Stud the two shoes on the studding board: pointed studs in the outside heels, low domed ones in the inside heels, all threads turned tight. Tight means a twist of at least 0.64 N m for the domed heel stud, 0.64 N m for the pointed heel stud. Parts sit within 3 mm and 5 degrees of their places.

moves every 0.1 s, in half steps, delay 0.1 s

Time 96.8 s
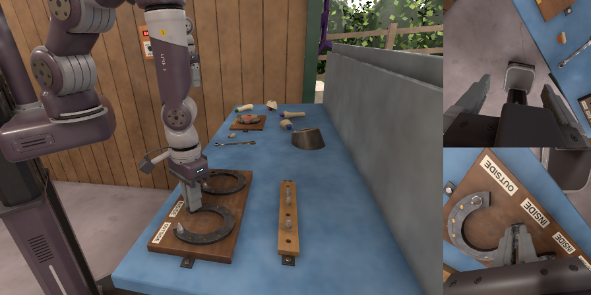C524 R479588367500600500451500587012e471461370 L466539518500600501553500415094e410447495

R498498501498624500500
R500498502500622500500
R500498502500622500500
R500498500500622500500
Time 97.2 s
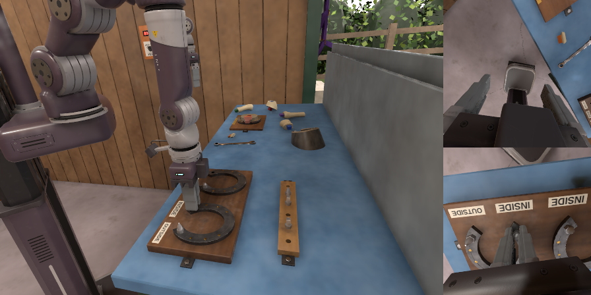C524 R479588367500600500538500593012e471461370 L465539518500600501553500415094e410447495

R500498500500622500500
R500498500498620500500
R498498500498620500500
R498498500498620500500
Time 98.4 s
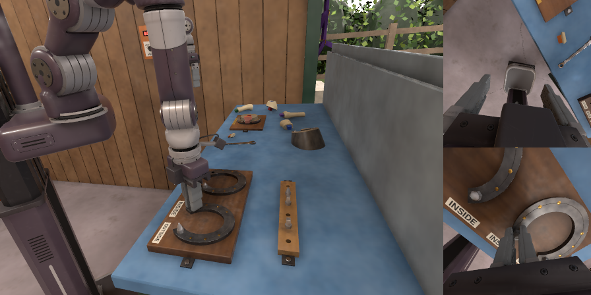C524 R479588367500600501566500425012e470462370 L465539518500600501553500415094e410447495

hold
hold
hold
hold
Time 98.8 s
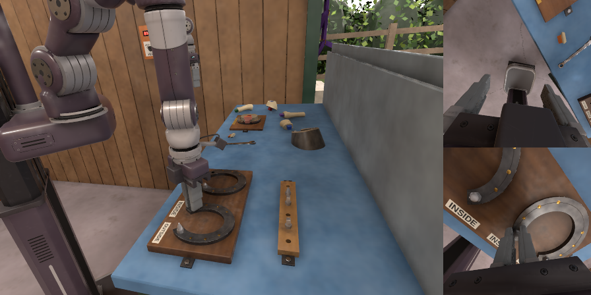C524 R479588367500600501568500427012e471462370 L466539518500600501553500415094e410447495

R496498499500498500514
R496496499498494500500
R496488499498474500500
R498480501500450500500
R496478501500446500500
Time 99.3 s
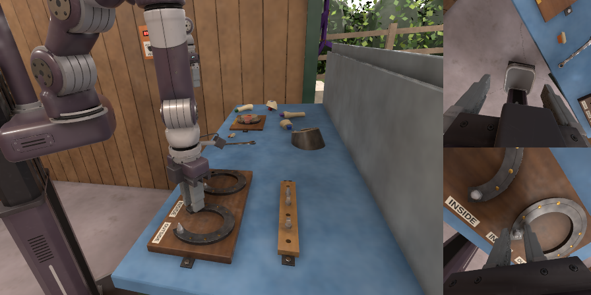C524 R479587367500600500577500436026e471459370 L466539518500600501553500415094e410447495

R495486503500460500500
R497490503500476500500
R500492502502482500500
R500490498500482500500
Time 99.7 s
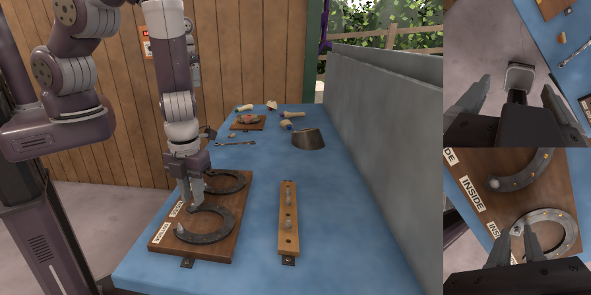C524 R479584367501600500590499457026e470458371 L466539518500600501553500415094e410447495

R500490498500482502500
R502488500500484502500e498494508 Le500500500
R504490501500484502500e492494508
R498486501500480502500
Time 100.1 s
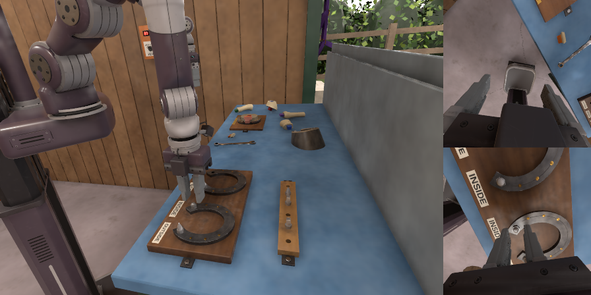C524 R481583367501600501595500469026e470457371 L465539518500600500553500415094e410448495

R498480500498480500500
R500490500500482500500
R502492500500482500500
R504490501500482500500
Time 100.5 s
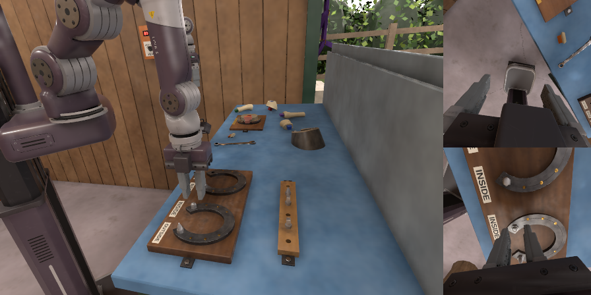C524 R481581367500600500598500481026e468455372 L465539518500600501553500415094e410447495

R503490503500480500500
R525492508500452500500
R560494514500412500500
R592496522500388498500
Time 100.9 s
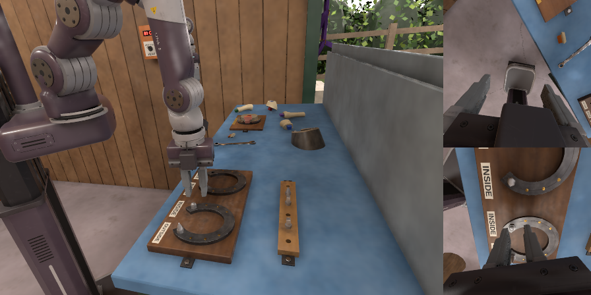C524 R484579368500600500600500502026e468454373 L465539518500600501553500415094e410447495

R607496525502380499500
R611498526502380500500
R611498526500380498500
R611498526500378498500
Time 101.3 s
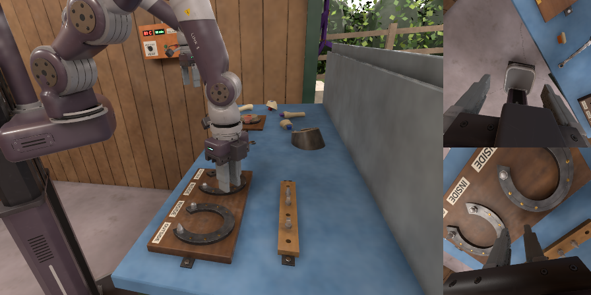C524 R505579372499600500565500576026e474459379 L466539518500600501553500415094e410447495

R613500525502378499500
R604508522502380499500
R588518521503382497500
R564520515501394496500
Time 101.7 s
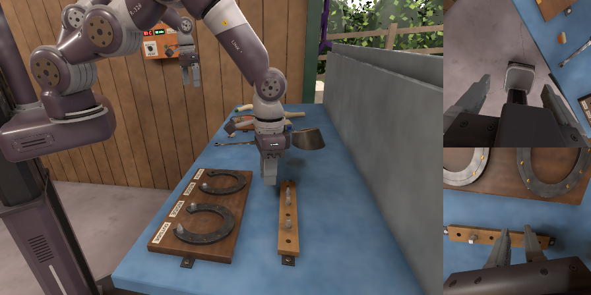C524 R531580378499600500473500596026e484474385 L466539518500600501553500415094e410447495

R541516510500412498500
R519510505500444498500
R505504503
R500498502500496498500
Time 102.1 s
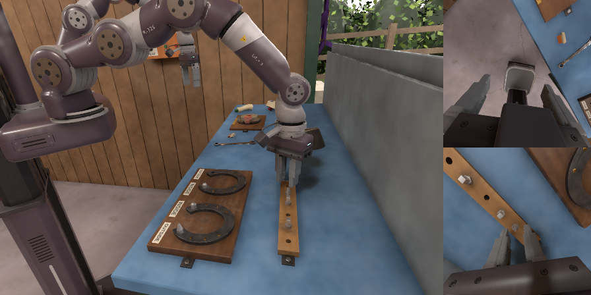C524 R539583379499600500428499570026e486481386 L466539518500600501553500415094e410447495

hold
hold
R498506500
R499514498
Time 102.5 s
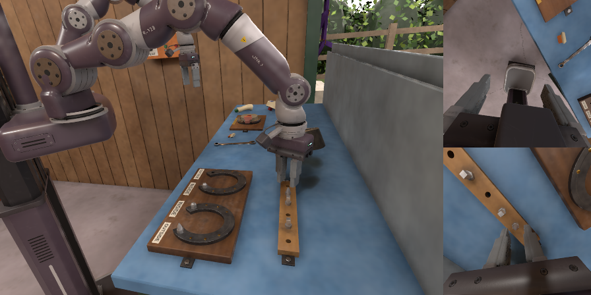C524 R539583379500600500427500568026e486481386 L466539518500600501553500415094e410447495

R499520498
R498520500
R498520501
R498522501
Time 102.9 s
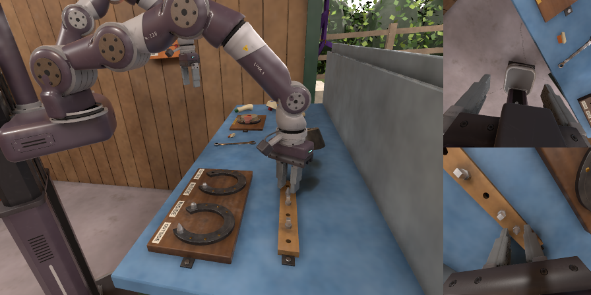C524 R539588379500600500427500568026e487484385 L466539518500600501553500415094e410447495

R498516501
R498510500
hold
hold
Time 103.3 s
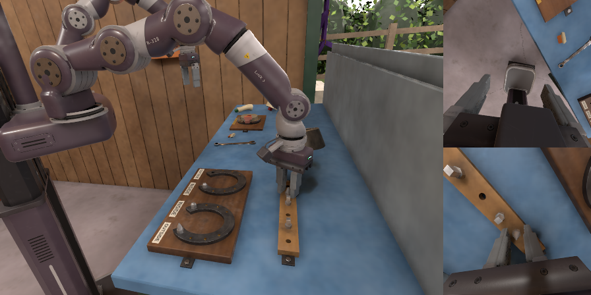C524 R540592379500600500427500568026e488487385 L466539518500600501553500415094e410447495

R496496501500500498474
hold
hold
hold
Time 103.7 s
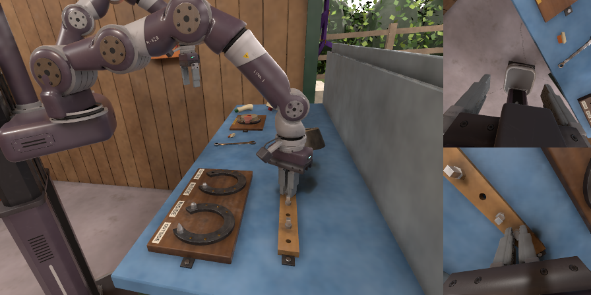C524 R539591379501600500427500568012e488487385 L466539518500600501553500415094e410447495

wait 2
R496488501
R496476501500496502500
R493460503500472500500
R486450507500446500500
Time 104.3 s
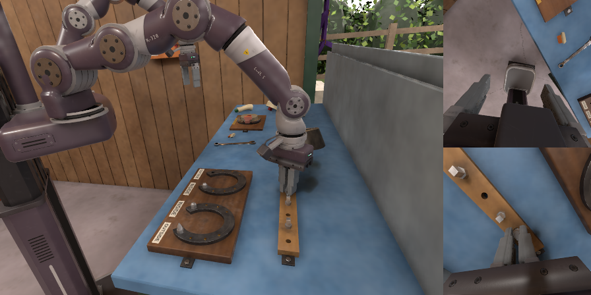C524 R539588379500600500422500562012e487483385 L466539518500600501553500415094e410447495

R465452518500424500500
R441462531500410500500
R420474545500404500500
R408484552500402500500
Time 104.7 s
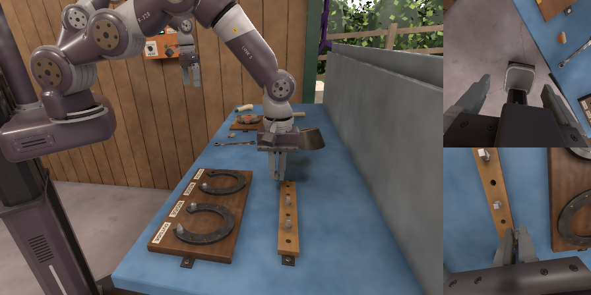C524 R529580385501600500400501506012e482470389 L466539518500600501553500415094e410447495

R398492556500402500500
R394496557501404502500
R394500557501404502500
R396500558501402502500
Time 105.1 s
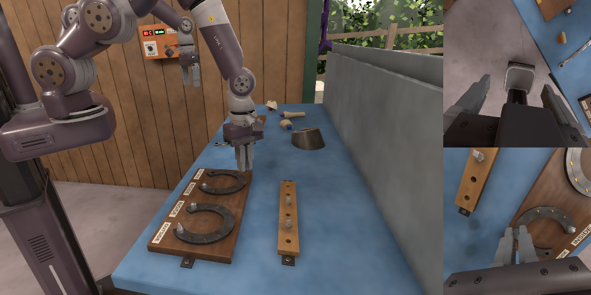C524 R511579396501600500415501447012e477461394 L465539518500600501553500415094e410447495

R406502552500402502500
R420504545500406500500
R441506533502418500500
R460504521502436500500
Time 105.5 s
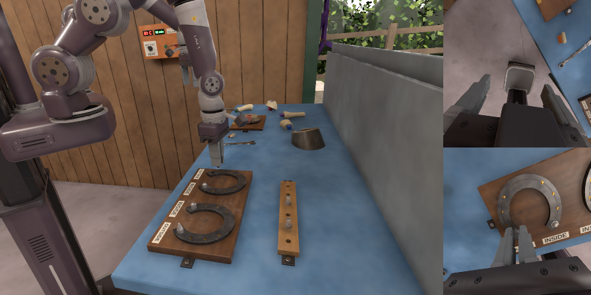C524 R493580406501600499468500405012e473456403 L465539518500600501553500415094e410447495

R479502510501464502500
R493500503
hold
hold
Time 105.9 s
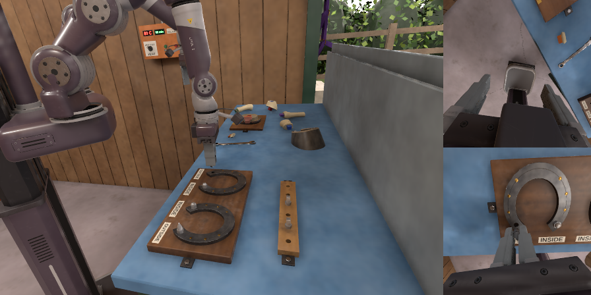C524 R489581408500600500490500400012e472456405 L466539518500600501553500415094e410447495

R498504501
R500512502
R500516502499500498500
R498514501
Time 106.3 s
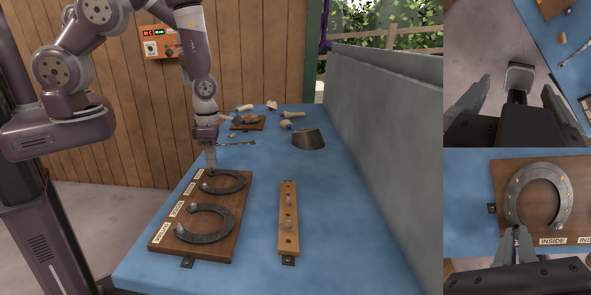C524 R490583408500600500490500400012e473458406 L465539518500600501553500415094e410447495

R498512501
R498510500
hold
hold
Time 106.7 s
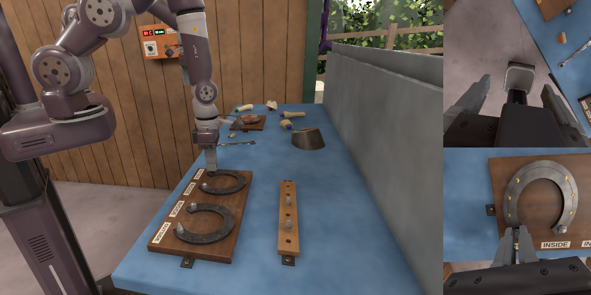C524 R489586409501600500490500400012e475460406 L465539518500600501553500415094e410447495

hold
R498500500
hold
R498502500
R498502500
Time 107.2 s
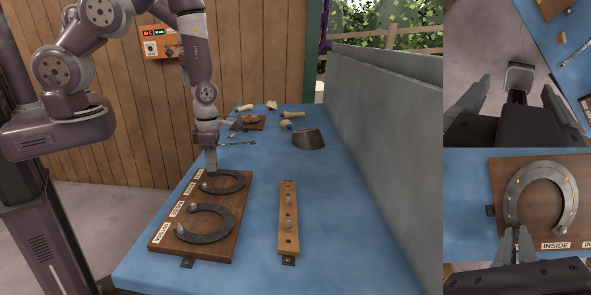C524 R490586408501600500490500400012e475460406 L466539518500600501553500415094e410447495

R498502500
R498500500500508500500
R498502500500550500500
R498502500500594500500
